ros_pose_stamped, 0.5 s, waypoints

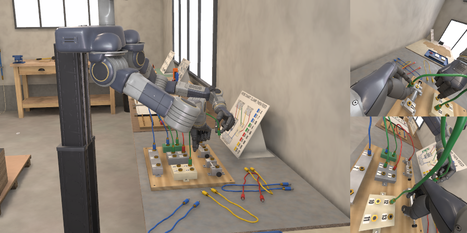R 373 90 991, -7 1 -100, 24 97 -1, 12, tips 15 27 125, 15 65 125, 7 42 69, -10 41 62, -22 40 56. L 479 198 1034, -40 -68 -61, -86 50 0, 1, tips 13 -35 125, 16 -59 126, 7 -45 63, -10 -43 55, -22 -42 51. Base. Camera 385 -1482 1524, -6 97 -25, 100 6 -1
right_pose: {position: {x: 0.3734, y: 0.0895, z: 0.9908}, orientation: {x: -0.123, y: -0.992, z: -0.001, w: 0.034}}
right_gripper: {position: 0.0117}
right_thumb: {thumb_x: 0.0154, thumb_y: 0.0269, thumb_z: 0.1248}
right_index: {index_x: 0.0151, index_y: 0.0653, index_z: 0.1253}
right_middle: {middle_x: 0.0067, middle_y: 0.0420, middle_z: 0.0693}
right_ring: {ring_x: -0.0100, ring_y: 0.0408, ring_z: 0.0615}
right_little: {little_x: -0.0218, little_y: 0.0399, little_z: 0.0556}
left_pose: {position: {x: 0.4787, y: 0.1984, z: 1.0344}, orientation: {x: 0.448, y: -0.779, z: 0.219, w: 0.381}}
left_gripper: {position: 0.0014}
left_thumb: {thumb_x: 0.0128, thumb_y: -0.0353, thumb_z: 0.1245}
left_index: {index_x: 0.0162, index_y: -0.0588, index_z: 0.1261}
left_middle: {middle_x: 0.0066, middle_y: -0.0448, middle_z: 0.0628}
left_ring: {ring_x: -0.0098, ring_y: -0.0429, ring_z: 0.0555}
left_little: {little_x: -0.0220, little_y: -0.0417, little_z: 0.0508}
base: {forward: 0.0000, left: 0.0000, turn_left: 0.000}

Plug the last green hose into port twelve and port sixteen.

right_pose: {position: {x: 0.3856, y: 0.0567, z: 1.0487}, orientation: {x: -0.112, y: -0.993, z: -0.004, w: 0.035}}
right_gripper: {position: 0.0123}
right_thumb: {thumb_x: 0.0156, thumb_y: 0.0261, thumb_z: 0.1248}
right_index: {index_x: 0.0152, index_y: 0.0663, index_z: 0.1253}
right_middle: {middle_x: 0.0067, middle_y: 0.0422, middle_z: 0.0722}
right_ring: {ring_x: -0.0100, ring_y: 0.0408, ring_z: 0.0643}
right_little: {little_x: -0.0218, little_y: 0.0400, little_z: 0.0575}
left_pose: {position: {x: 0.4406, y: 0.2773, z: 1.0242}, orientation: {x: 0.453, y: -0.757, z: 0.209, w: 0.421}}
left_gripper: {position: 0.0000}
left_thumb: {thumb_x: 0.0172, thumb_y: -0.0536, thumb_z: 0.1185}
left_index: {index_x: 0.0190, index_y: -0.0407, index_z: 0.1197}
left_middle: {middle_x: 0.0066, middle_y: -0.0447, middle_z: 0.0628}
left_ring: {ring_x: -0.0099, ring_y: -0.0426, ring_z: 0.0560}
left_little: {little_x: -0.0212, little_y: -0.0408, little_z: 0.0513}
base: {forward: -0.0002, left: 0.0002, turn_left: 0.000}
